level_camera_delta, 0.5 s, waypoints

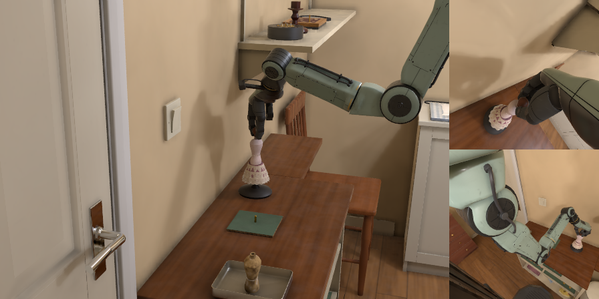R 108 510 1688, 0 100 0, -17 0 99, 13, tips 22 41 148, 31 75 150, 8 70 148, -14 51 67. Camera 713, 0 32 95, 100 -1 0

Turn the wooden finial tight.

R501501500500499500488t497510497i499490497m500498500r500500500
